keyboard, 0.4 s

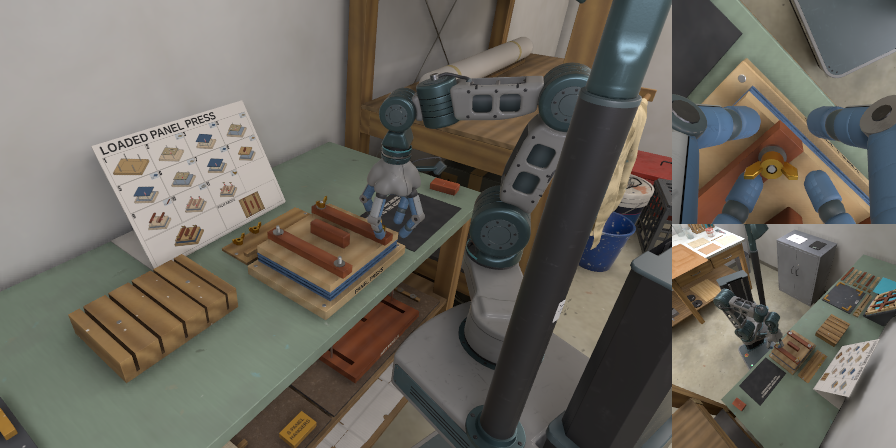R 130 552 865, 0 100 0, -61 0 -79, 54, tips 0 -37 157, 36 0 157, 0 36 157, -37 0 157. Base. Camera 666, 1 54 84, 100 -2 0

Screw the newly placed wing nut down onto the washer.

> d30 s11
